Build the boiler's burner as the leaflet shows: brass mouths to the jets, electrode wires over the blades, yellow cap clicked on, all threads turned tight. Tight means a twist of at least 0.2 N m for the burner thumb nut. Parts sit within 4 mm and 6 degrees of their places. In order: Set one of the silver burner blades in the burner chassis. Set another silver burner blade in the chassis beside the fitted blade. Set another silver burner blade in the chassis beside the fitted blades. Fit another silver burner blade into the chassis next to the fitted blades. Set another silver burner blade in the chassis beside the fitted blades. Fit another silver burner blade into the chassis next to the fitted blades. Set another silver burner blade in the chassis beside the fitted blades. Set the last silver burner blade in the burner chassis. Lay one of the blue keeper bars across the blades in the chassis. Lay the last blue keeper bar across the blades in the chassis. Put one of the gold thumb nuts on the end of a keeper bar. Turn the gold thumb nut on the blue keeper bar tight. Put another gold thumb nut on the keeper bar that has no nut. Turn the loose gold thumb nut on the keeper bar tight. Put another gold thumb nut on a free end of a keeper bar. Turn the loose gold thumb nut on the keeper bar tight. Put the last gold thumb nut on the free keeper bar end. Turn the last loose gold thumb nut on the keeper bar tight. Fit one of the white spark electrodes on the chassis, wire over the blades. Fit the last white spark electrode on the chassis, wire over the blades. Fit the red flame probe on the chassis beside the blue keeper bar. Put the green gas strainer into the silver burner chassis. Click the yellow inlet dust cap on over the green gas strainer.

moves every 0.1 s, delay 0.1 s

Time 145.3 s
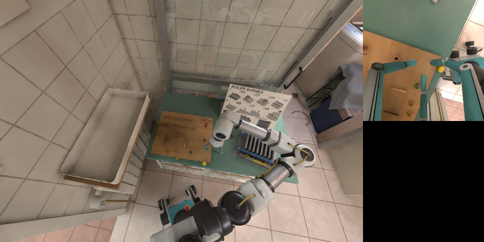C560 R545716322501600502465502406036t500475700i521512699m479512699e628655295

R422499506
R422499507499499501500
R422500506499499501500
R423504507
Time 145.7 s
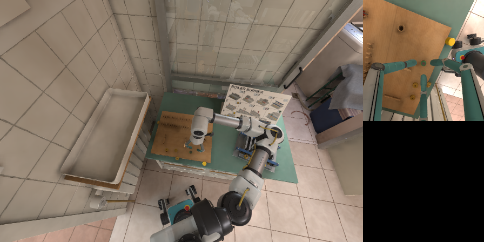C560 R519716325501600501466501406036t500475700i521512699m479512699e605656319

R427512506500498501500
R443528504
R462543502e471519510
R482546500
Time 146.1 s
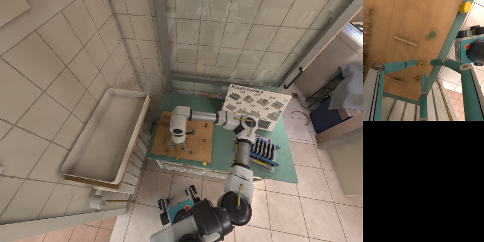C560 R493722328501600499468500405036t500475700i521512699m479512699e579661333

R494539499
R499523499
hold
hold
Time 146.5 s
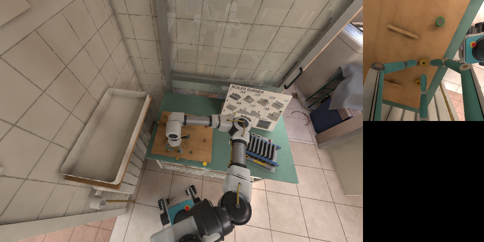C560 R490734328500600500468500405036t500475700i521512699m479512699e578665332

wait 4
R500499498
hold
hold
hold
R499504499
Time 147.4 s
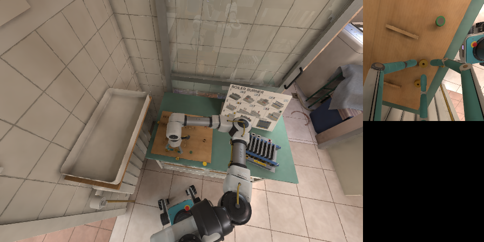C560 R490735328500600500468500405036t500475700i521512699m479512699e578666332

R499509499
R499513499
R499514499
R499514499
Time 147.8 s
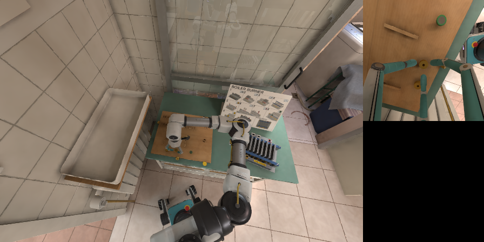C560 R490737328500600500468500405036t500475700i521512699m479512699e578667332

R499513499
R499509499
hold
hold
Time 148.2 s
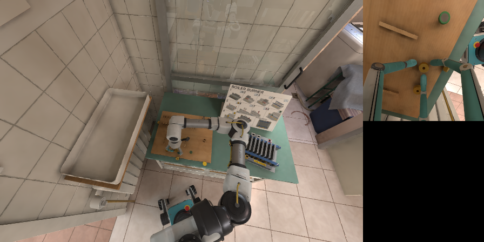C560 R490742328500600500468500405036t500475700i521512699m479512699e578669332

Rt500503500i498498500m502499500
Rt500505500i496497500m504498500
hold
Rt500506500i496497500m504497500
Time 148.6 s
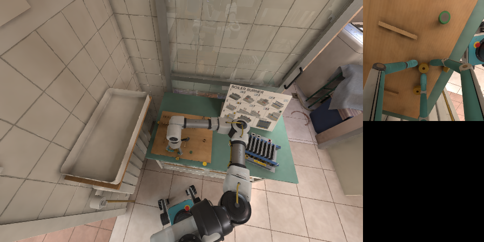C560 R490742328500600500468500405032t500479700i521512700m482511699e578669332

Rt500505500i495497500m504497500
Rt500504500
Rt500501500i495497500m500500501
Ri494497500m499500500
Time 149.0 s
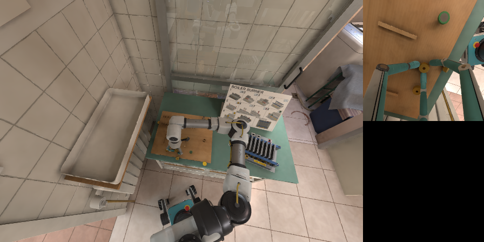C560 R490742328500600500468500405025t500483700i520511700m485509700e578669332

hold
Ri493496499
Rt500505498i493496497m506497498
Rt500511496i485492494m514492495
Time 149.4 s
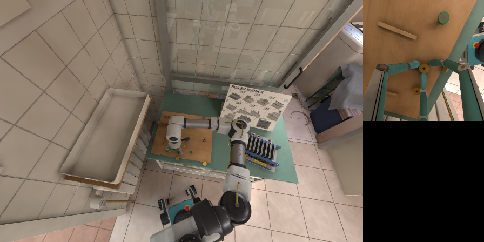C560 R490742328500600500468500405025t500483700i519511700m484509700e578669332

Rt500516494i481489492m521488492
Rt500516494i480488492m521487491
Rt500515495
R500497499
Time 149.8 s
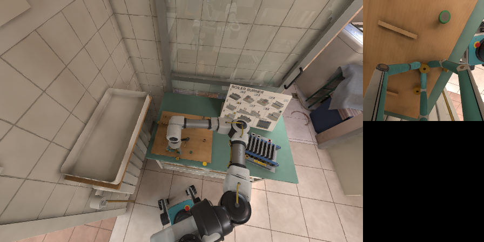C560 R490742328500600500468500405019t500487698i515509699m486508699e578669332

R500494499
R500489499
R500484498
R500477498
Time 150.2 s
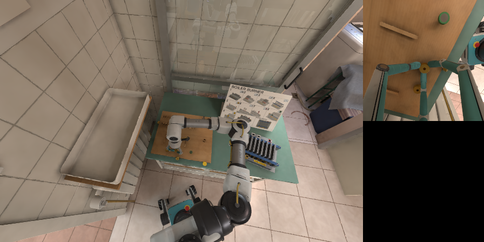C560 R490740328500600500468500405019t500486698i515509699m486508699e578669332

R500468499
R502453500
R509442500e509473499
R530445499500497500500e529474491
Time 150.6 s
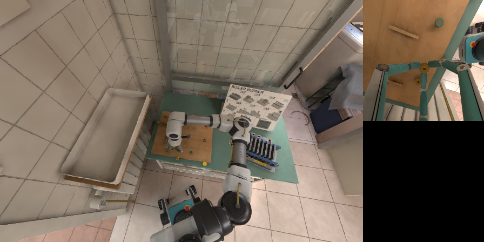C560 R490729328500600500468500405019t500486698i515509699m486508699e579665332

R553459498500495500500e552480479
R571477498499493499500
R578490499499492499500
R580496499499490499500
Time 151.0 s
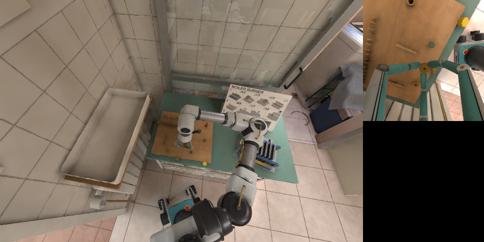C560 R509716328500600500474500403019t500486698i515509699m486508699e593657327

R580499499500490500500
R580499499500489500500
R579499498500489499500
R579499498500488499500
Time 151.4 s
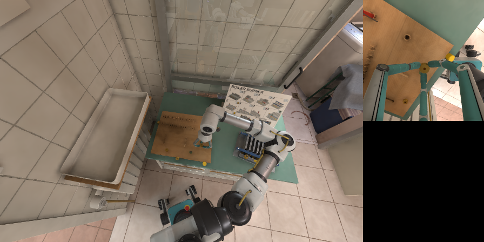C560 R536716328499600500486500401019t500486698i515509699m486508699e618657308

R579498499500488499500
R580498499500489499500
R580498499500489499500e534491425
R580499499501490499500e526493427
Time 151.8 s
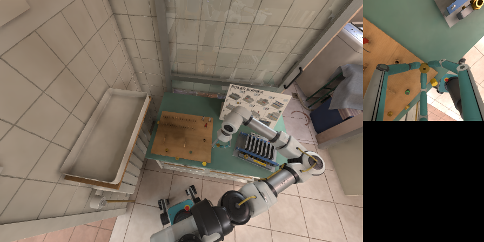C560 R563716329500600500499500400019t500486698i515509699m486508699e635654283

R579501499501490500500e519495432
R575508499500492500500e513496442
R567517499500493499500
R548525499
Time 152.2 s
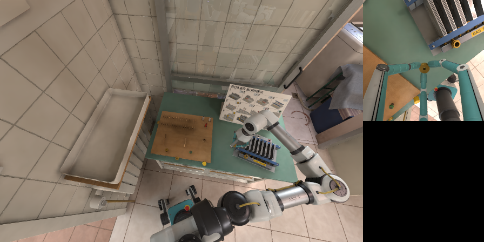C560 R590717329499600500510500401019t500486698i515509699m486508699e642651259

R528528498
R511520499
Rt500514496i480489492m522488491
hold
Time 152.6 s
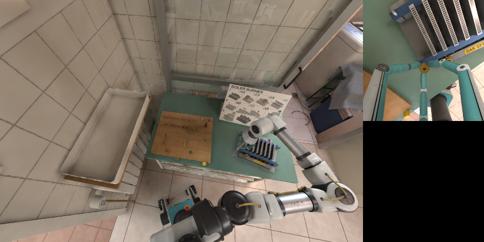C560 R600726329500600500513500401019t500486698i515509699m486508699e643650251

hold
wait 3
R498498499
hold
R498498499500499500500
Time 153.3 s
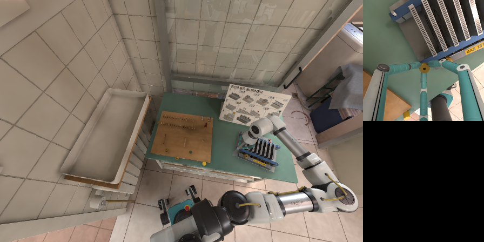C560 R600726329500600500513500401019t500486699i515509699m486509699e643650251

hold
hold
hold
R499502500
R498504500500500501500
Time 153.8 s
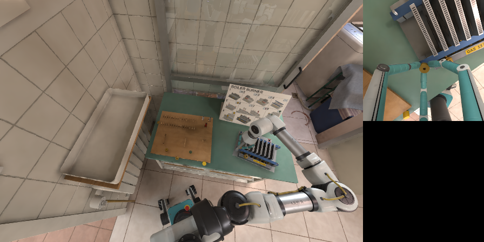C560 R600726329500600500514500401019t500486699i515509699m486509699e643650251

R498505500
R498503500
R499504499
R499505499
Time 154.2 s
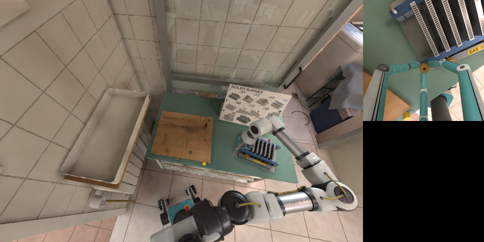C560 R599728329499600500514500401019t500486699i515509699m486509699e643650252

hold
hold
hold
hold
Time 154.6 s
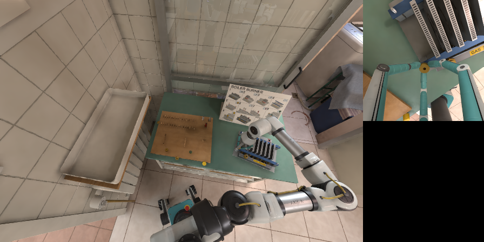C560 R599730329499600500514500401019t500486699i515509699m486509699e643650252

hold
hold
R500499499
Rm521487491
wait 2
R499501498
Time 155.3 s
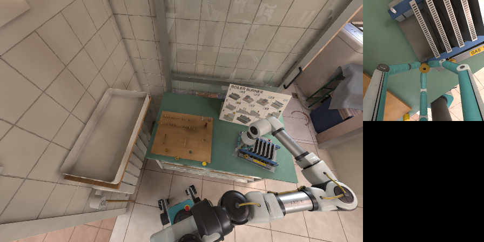C560 R599730329499600500514500401019t500486699i515509699m486508699e643650252

R499503498501501499500
R499504498501508499500
R499503499500517499500
R499501499500533500500e500503501
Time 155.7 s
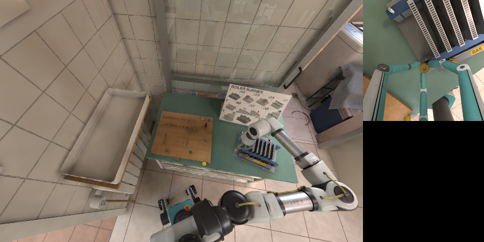C560 R599731329500600501509501400019t500486699i515509699m486508699e643650252

R500500499500548500500i480490493
R500500499500558500500
R500499499500563500500e500501500
R500499499500563500500
